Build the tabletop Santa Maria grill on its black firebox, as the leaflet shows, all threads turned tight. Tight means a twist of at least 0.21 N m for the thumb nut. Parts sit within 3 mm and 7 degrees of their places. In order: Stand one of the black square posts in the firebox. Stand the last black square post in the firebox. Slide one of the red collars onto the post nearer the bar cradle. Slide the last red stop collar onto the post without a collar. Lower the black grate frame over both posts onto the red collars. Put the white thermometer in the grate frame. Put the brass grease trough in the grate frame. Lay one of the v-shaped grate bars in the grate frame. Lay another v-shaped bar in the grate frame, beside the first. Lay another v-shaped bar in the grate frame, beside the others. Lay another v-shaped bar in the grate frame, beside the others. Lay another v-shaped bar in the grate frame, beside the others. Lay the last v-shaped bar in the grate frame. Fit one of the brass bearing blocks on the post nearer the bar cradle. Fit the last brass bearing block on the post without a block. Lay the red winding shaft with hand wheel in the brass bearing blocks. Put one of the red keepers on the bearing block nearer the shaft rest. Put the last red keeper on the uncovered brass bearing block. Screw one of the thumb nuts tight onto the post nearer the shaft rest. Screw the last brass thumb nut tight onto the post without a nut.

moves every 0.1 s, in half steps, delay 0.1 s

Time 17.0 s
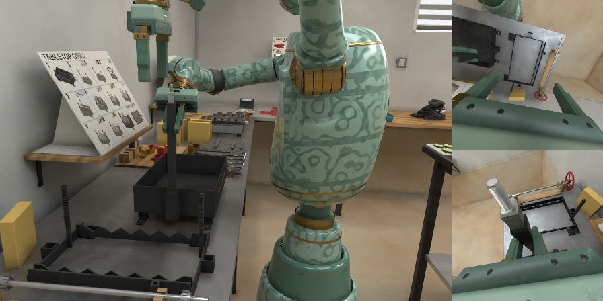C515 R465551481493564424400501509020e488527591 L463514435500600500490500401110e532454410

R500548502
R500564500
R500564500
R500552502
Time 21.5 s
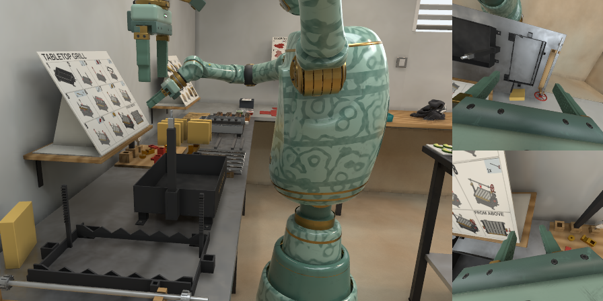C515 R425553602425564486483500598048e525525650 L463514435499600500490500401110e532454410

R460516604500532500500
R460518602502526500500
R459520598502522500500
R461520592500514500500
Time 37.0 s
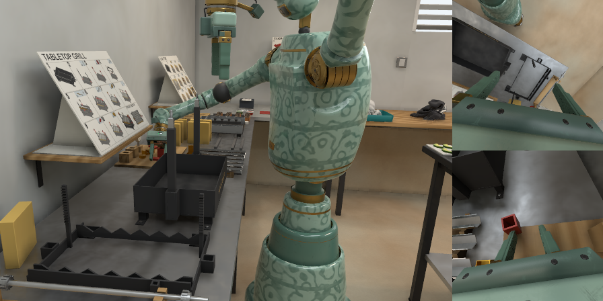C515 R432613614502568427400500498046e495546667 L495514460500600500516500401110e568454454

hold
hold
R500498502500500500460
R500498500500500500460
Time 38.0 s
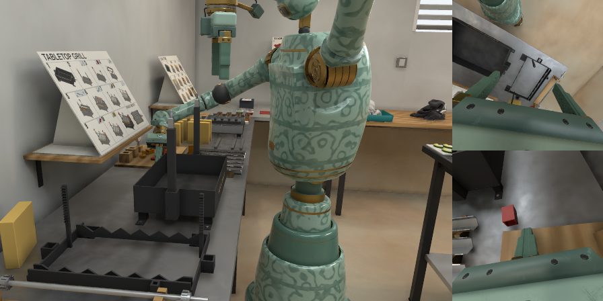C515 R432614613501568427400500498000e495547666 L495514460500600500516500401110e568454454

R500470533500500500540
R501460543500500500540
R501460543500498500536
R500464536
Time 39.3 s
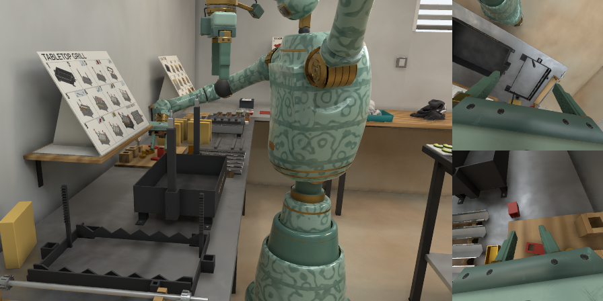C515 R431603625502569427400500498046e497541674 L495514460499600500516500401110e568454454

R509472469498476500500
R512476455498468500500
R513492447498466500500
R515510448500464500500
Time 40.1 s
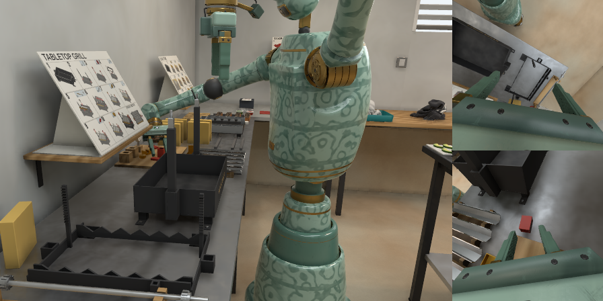C515 R436605608532567433410500457046e485540653 L495514460500600500516500401110e568454454

hold
R502500500
hold
hold
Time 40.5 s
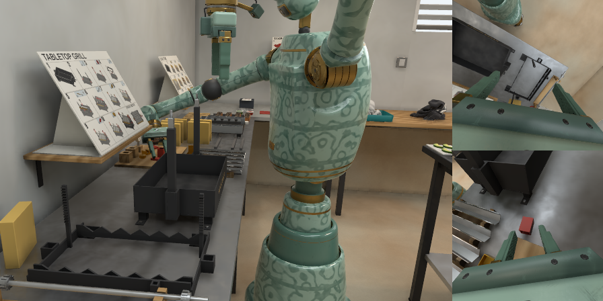C515 R437606607533567434411500455046e484541651 L495514460500600500516500401110e568454454

hold
R500490526500510500500
R499480553500522500500
R499470579498532500500
R499464589498536500500
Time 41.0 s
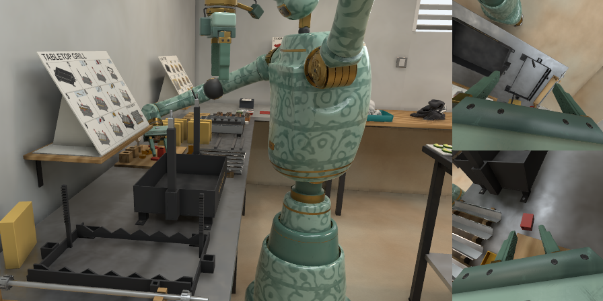C515 R436603614526567431406500465046e490540665 L495514460500600500516500401110e568454454

R498464595498538500500
R498466597500538500500
R497468599500538500500
R494476596498538500500
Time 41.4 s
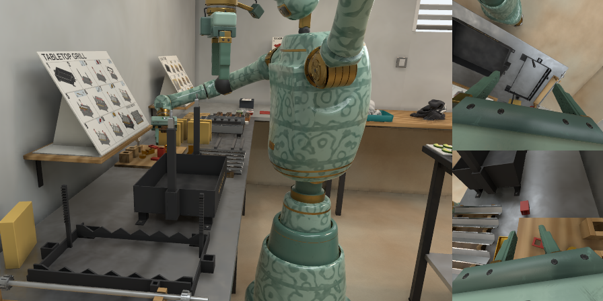C515 R436596634506567426400500492046e502535683 L495514460500600500516500401110e568454454

R489508585498536500500
R485540573500534500500
R489548553500526500500
R492538535500518500500
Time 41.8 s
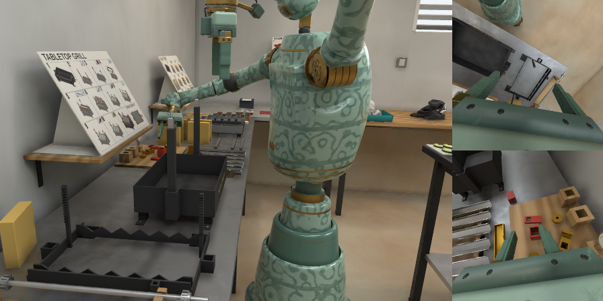C515 R433599651487567427401500517046e508537687 L495514460499600500516500401110e568454454

R497520518500510500500
R499506504
R500500500
hold
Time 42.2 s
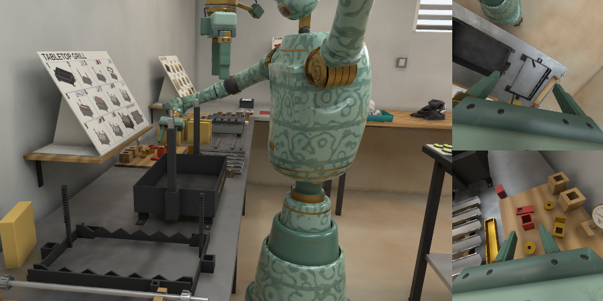C515 R433603654483567428403500523046e508538686 L495514460499600500516500401110e568454454

hold
R495510481502496500500
R490522464502494500500
R487530455500494500500
R491534460
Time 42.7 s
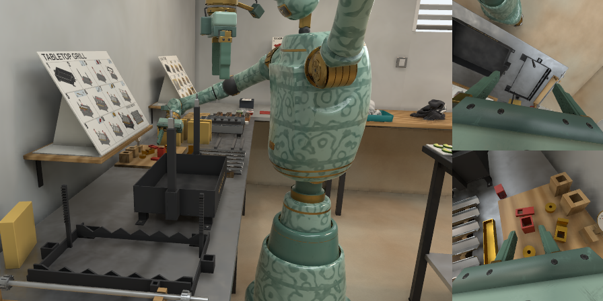C515 R431606650485567428402500520046e504541682 L495514460499600500516500401110e568454454

R494530464
R497526471
R497516483502500500500
hold
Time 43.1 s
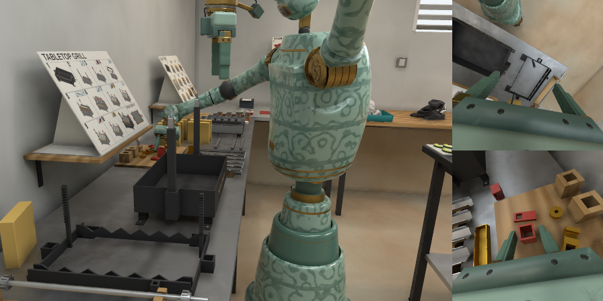C515 R430612643485567427402500520046e502544678 L495514460499600500516500401110e568454454

hold
R502498500500500500460
R502498500500500500460
R500498500500500500460
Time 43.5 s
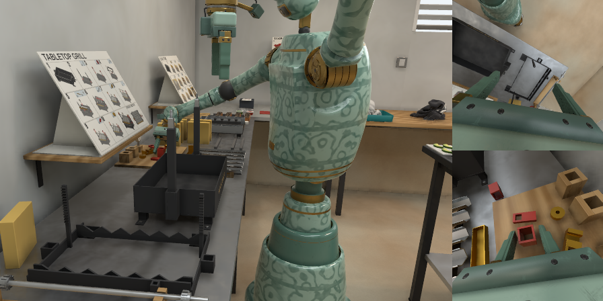C515 R430612642486568428402500519030e502544678 L495514460499600500516500401110e568454454

R500498500500500500490
R500498500500500500490
R502498500500500500490
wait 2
R500500500
hold
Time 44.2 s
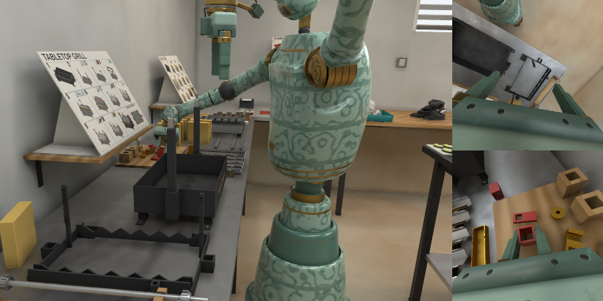C515 R430612642486568428402500519029e502544678 L495514460500600500516500401110e568454454

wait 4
R500500500
hold
hold
R500476498
R503450492
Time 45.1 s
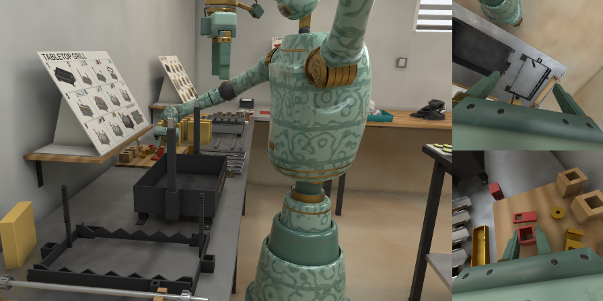C515 R430611642486568428402500519029e503543679 L495514460500600500516500401110e568454454

R512426480
R523414463498498500500
R529406452498496500500
R530406446498496500500
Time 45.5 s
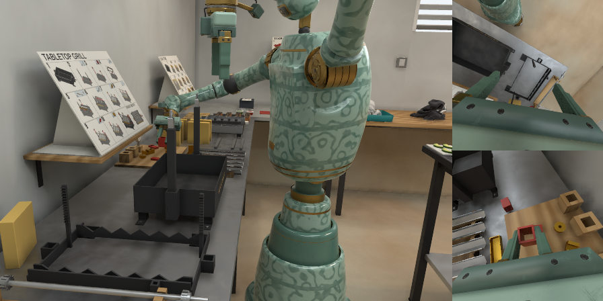C515 R434594635486568428402500519029e508535688 L495514460500600500516500401110e568454454

R532406445498496500500
R534408443498496500500
R535410441498496500500
R535412437498496500500
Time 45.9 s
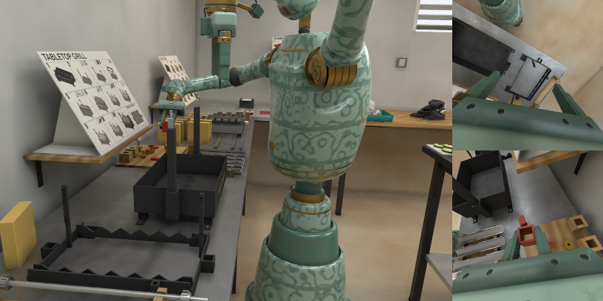C515 R440575623488568427401500517029e511528693 L495514460500600500516500401110e568454454

R536416435498496500500
R536418433498496500500
R538420431
R540422430500496500500e483478493
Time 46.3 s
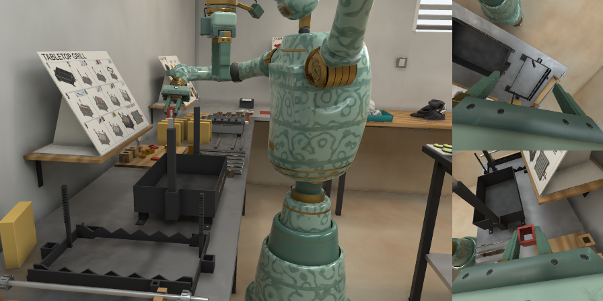C515 R448559609489567427401500515029e510523693 L495514460500600500516500401110e568454454

R541426428
R541430426498496500500
R543432424498496500500
R544432422
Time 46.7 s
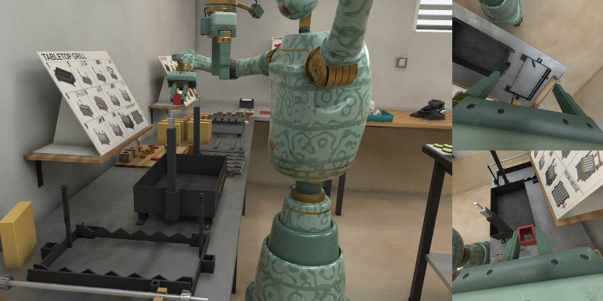C515 R456544594491567427401500512029e505520690 L495514460500600500516500401110e568454454

R546434421500496500500
R546438419
R546448421498496500500
R541462428
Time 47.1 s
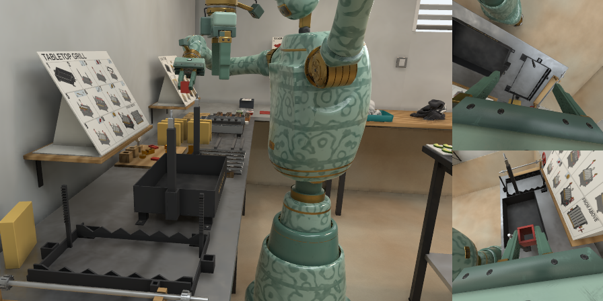C515 R466531577492567427401500510029e494517681 L495514460500600500516500401110e568453454

R532486447
R520506465
R511508484
R505504497500498500500
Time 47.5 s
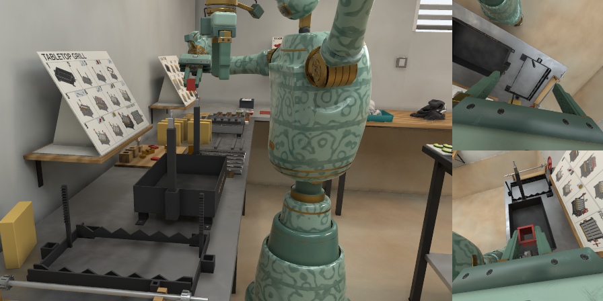C515 R470531569493567426400500510029e490518675 L495514460500600500516500401110e568454454

hold
hold
R500498500
hold
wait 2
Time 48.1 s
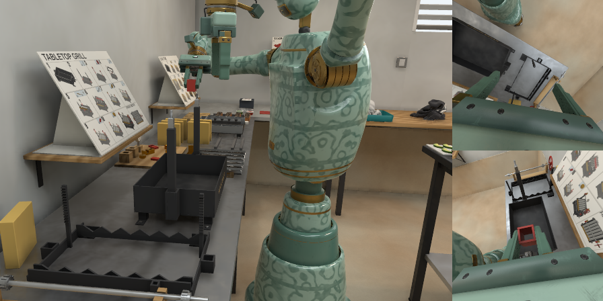C515 R470531569493567426400500509029e490518675 L495514460500600500516500401110e568454454

R509502516
R519506530
R522514536502500500500
R517524531
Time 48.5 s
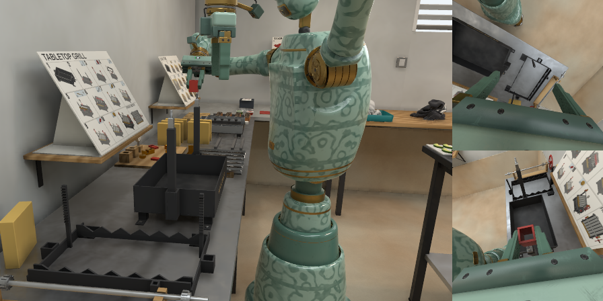C515 R473532574493567426400500509029e494518680 L495514460499600500516500401110e568454454

R509540518
R503550505
R500548500
R500538500
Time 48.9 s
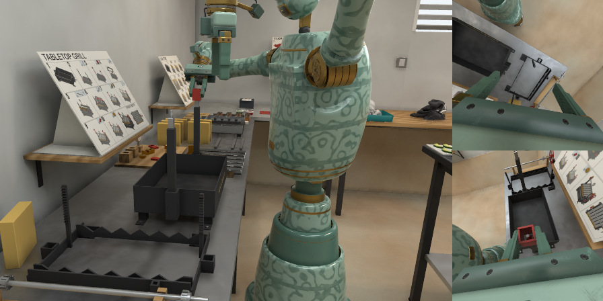C515 R474542576493568427400500509029e497522683 L495514460500600500516500401110e568454454

R502524500
R502516500
R500516500
R500516500
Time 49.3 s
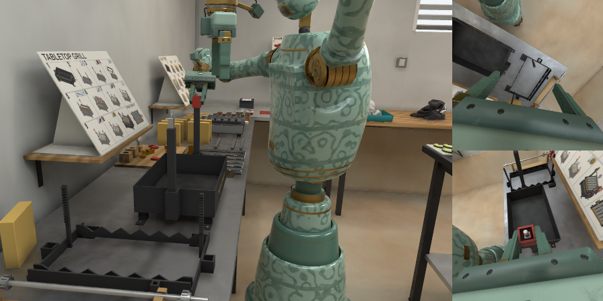C515 R474547576493568427400500509029e498524683 L495514460499600500516500401110e568454454

R502510500
hold
hold
hold
hold
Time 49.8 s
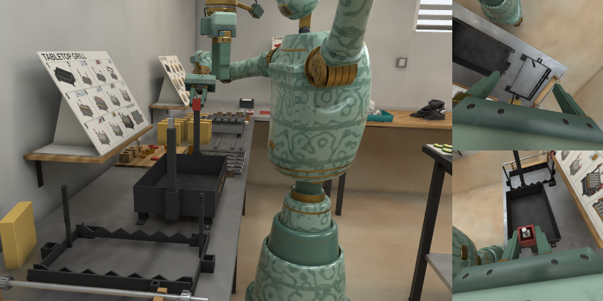C515 R474548576493568427400500509029e498525683 L495514460499600500516500401110e568454454

R500530502
R500564502e511520506
R500586500
R500592500
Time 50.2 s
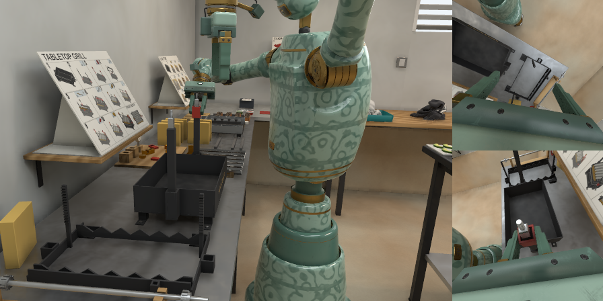C515 R474559576494568427400500509029e500528684 L495514460500600500516500401110e568454454

R500598500
R500596502
R500590502
R500578502502502502500
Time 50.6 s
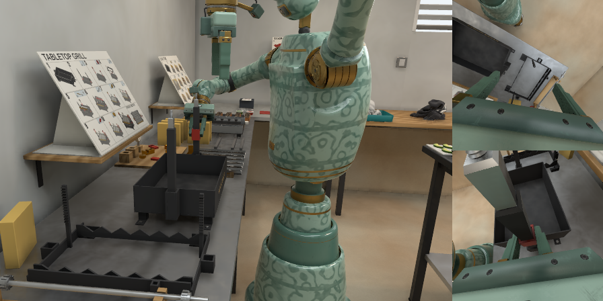C515 R474579575494567426400500509029e503537683 L495514460499600500516500401110e568454454

R500558502
R500538502
R500520502
R500508502500500500500
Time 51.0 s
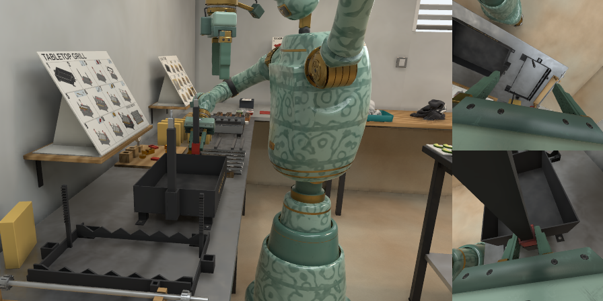C515 R474588576493567426400499509029e504541682 L495514460499600500516500401110e568454454

R500508502
hold
R500508502502500500513
R500504502
R500498500
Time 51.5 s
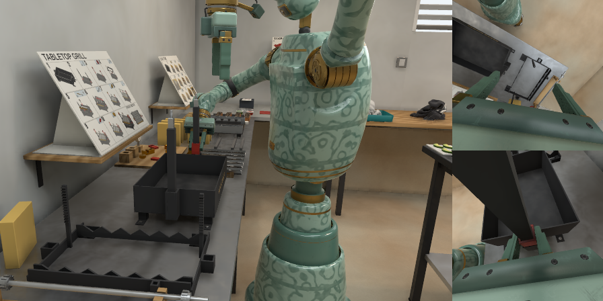C515 R474589576493568427400500509042e504541682 L495514460500600500516500401110e568454454

hold
hold
hold
R500498500
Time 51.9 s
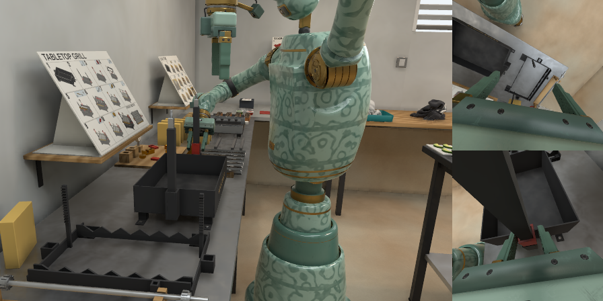C515 R474588576493568427400499509042e504541682 L495514460500600500516500401110e568454454

hold
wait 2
R503482519
R503462539
R503446555500506500500
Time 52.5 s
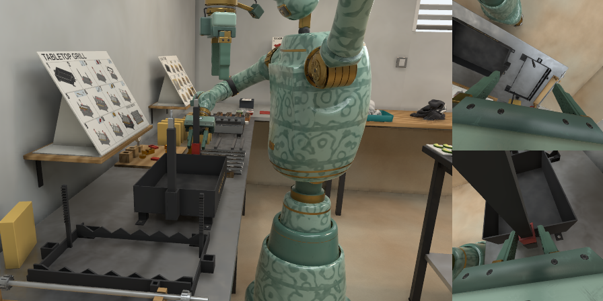C515 R474584580493568427400499510042e506538685 L495514460500600500516500401110e568454454

R503442563498512500500
R500456573498522500500
R492478582500530500504
R485510587500536500500
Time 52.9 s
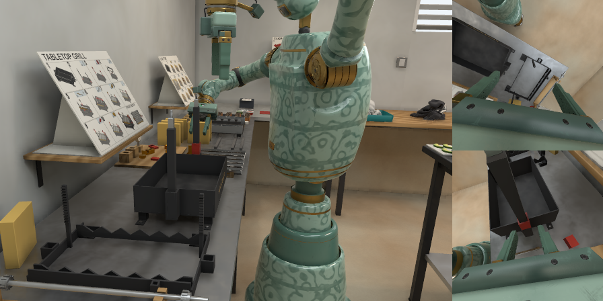C515 R474575595481568429403499525043e517527697 L495514460500600500516500401110e568454454

R483534584498536500500
R483542584498536500500
R484538580500534500500
R489528565500528500500
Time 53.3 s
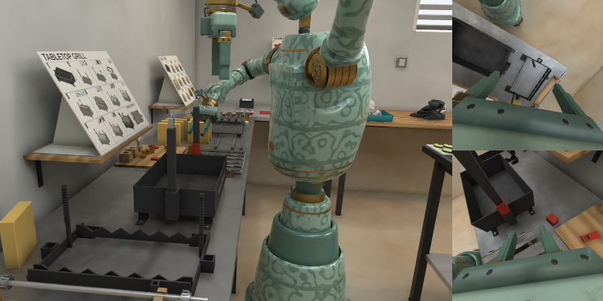C515 R470583612464567435413500549046e528520703 L495514460500600500516500401110e568454454

R492518547500520500500
R496508524
R499502508
hold
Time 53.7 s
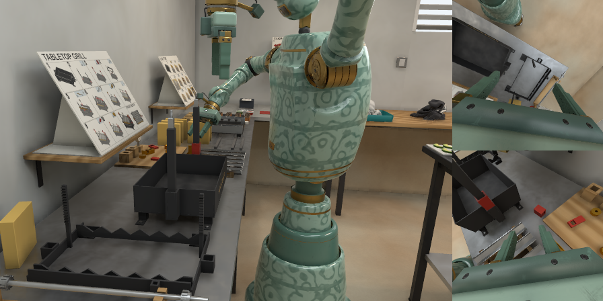C515 R469585618458567439417500556046e531517704 L495514460499600500516500401110e568454454

hold
hold
B498503500
B495509500
B492516500
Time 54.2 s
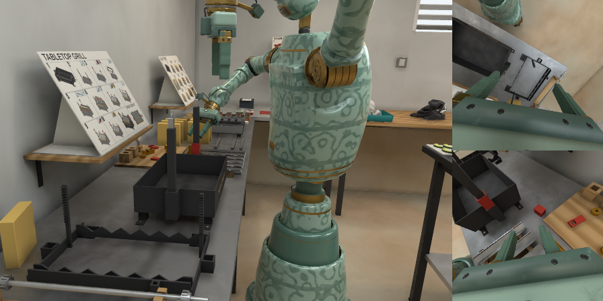C515 R470585617458567439417500556046e532517702 L496514459500600500516500401110e569454453

B490523500
B487529500
B484534500
B482537500
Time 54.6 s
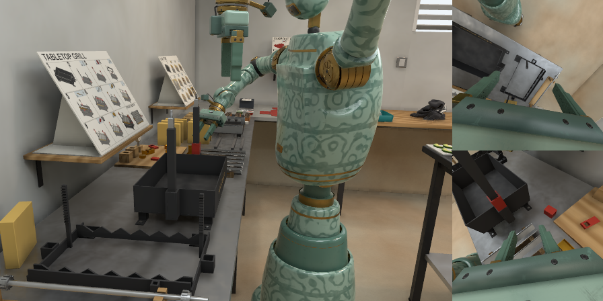C515 R477585606458567439417500556046e539517692 L503514448500600500516500401110e576454442

B480541500
B478544500
B478545500
B478545500
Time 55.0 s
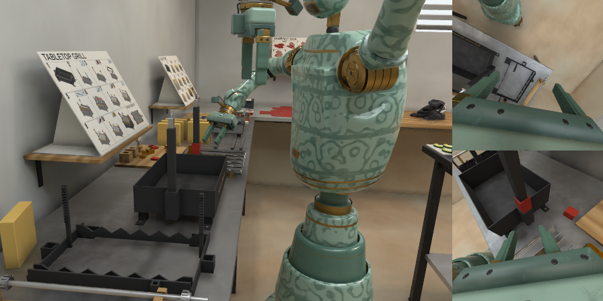C515 R490585590458567439417500556046e551517676 L515514432499600500516500401110e588454426

B479544500
B480542500
B481539500
B483535500
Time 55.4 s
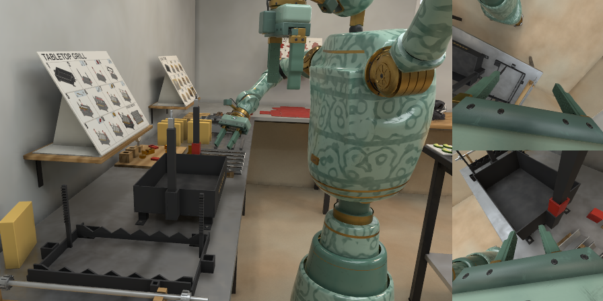C515 R501585574458567439417500556046e563517660 L527514416499600500516500401110e600454410

B486529500
B488524500
B491518500
B495511500
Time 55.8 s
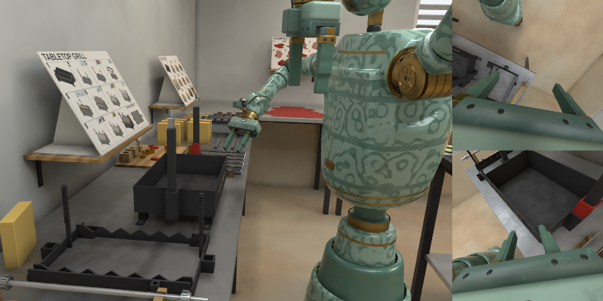C515 R508585564458567439417500556046e569517650 L534514406499600500516500401110e606454401

hold
hold
hold
hold
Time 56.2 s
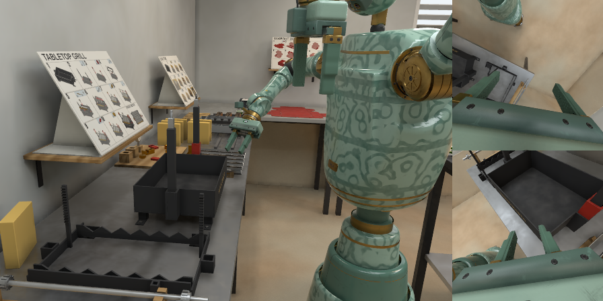C515 R508585564458567439417500556046e570517649 L534514405500600500516500401110e607454400

hold
hold
hold
R481484515500504500500
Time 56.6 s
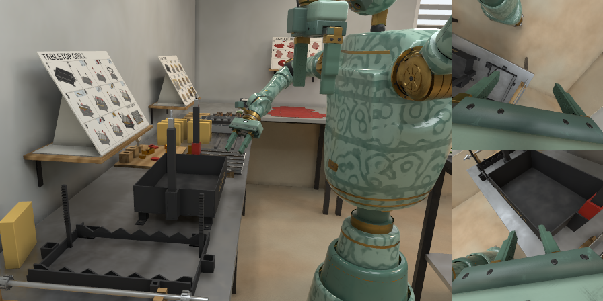C515 R508585564458567439417500556046e570517649 L534514405500600500516500401110e607454400

R462468534500510500500
R443464557500516500500
R436474578500518500500
R438496591500520500500
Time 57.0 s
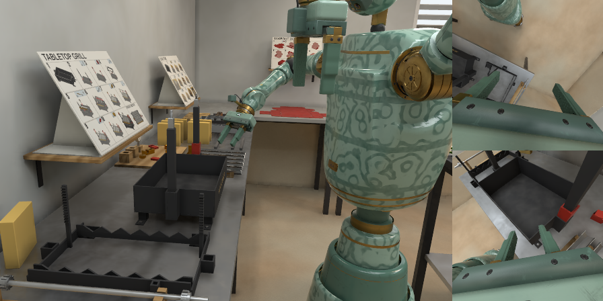C515 R498579575453567443423500564046e572512650 L534514405499600500516500401110e607454400

R445518596500520502500
R444538592500520502500
R435548582500522500500
R422556564500522500500
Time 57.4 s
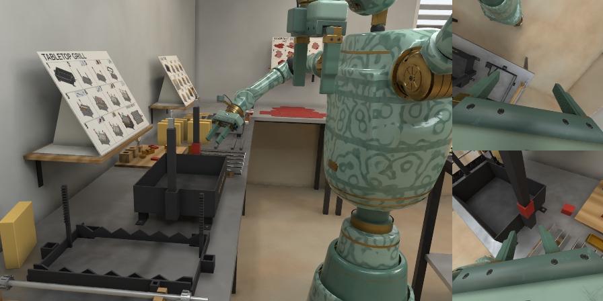C515 R485586593445567450433500574046e571514650 L534514405499600500516500401110e607454400

R413556548500522500500
R407554535500520500500
R404552526500520500500
R404552518500520500500
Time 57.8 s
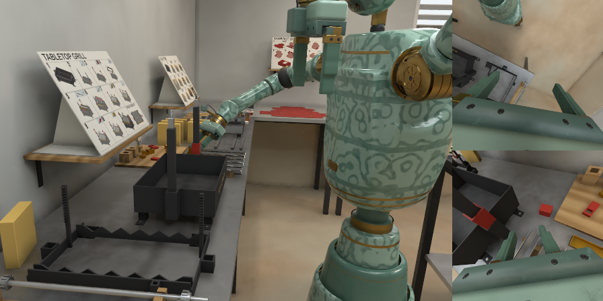C515 R465597601438567458444501583046e561529643 L534514405499600500516500401110e607454400

R409546513500520500500
R428534508502516500500
R449524503502512500500
R473512502
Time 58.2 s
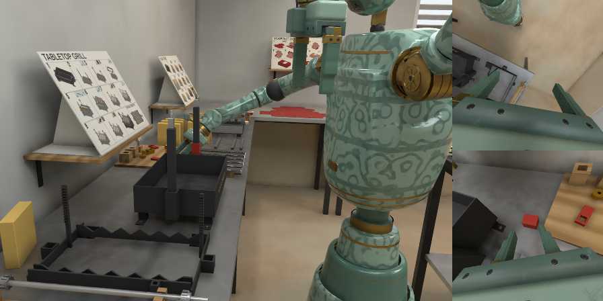C515 R450605603434567465454501589046e550539634 L534514405499600500516500401110e607454400

hold
hold
hold
R510490492502488498500
